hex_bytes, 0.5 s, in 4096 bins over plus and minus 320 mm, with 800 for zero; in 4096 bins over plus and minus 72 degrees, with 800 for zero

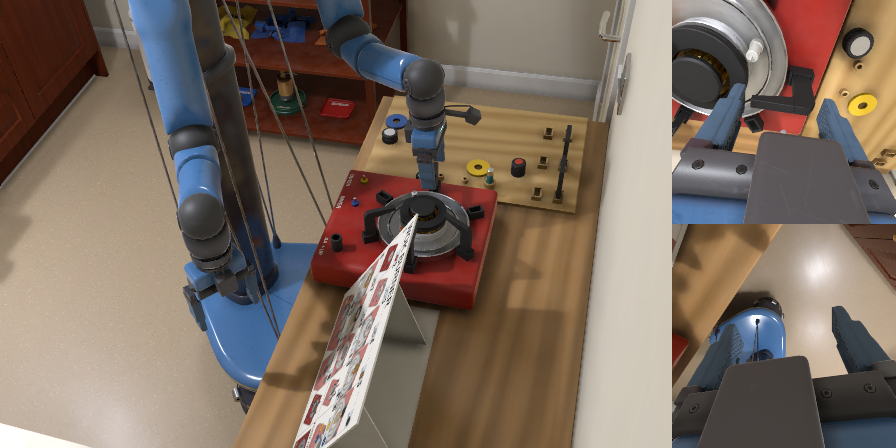R -286 1113 893, 1 100 -5, -84 -2 -55, 94. L 109 1112 1227, 8 100 -2, 30 0 95, 76. Base. Camera 1259, -6 71 70, 100 8 0

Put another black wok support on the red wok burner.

8008008008008008000006B08AC6ED8357B83F5302800800800
